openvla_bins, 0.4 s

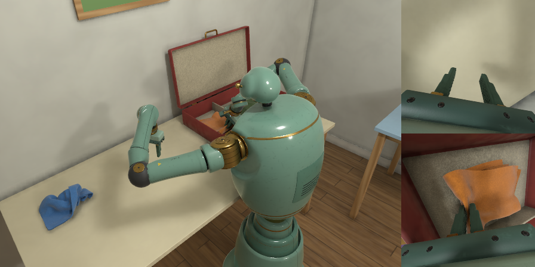R 154 -46 1740, -23 58 79, -61 -71 34, 9. L -218 87 1384, 1 80 60, -94 -20 28, 50. Base. Camera 1037, -4 -82 -57

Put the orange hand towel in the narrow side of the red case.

130 130 127 128 128 128 14 128 128 128 128 128 128 115 128 128 128
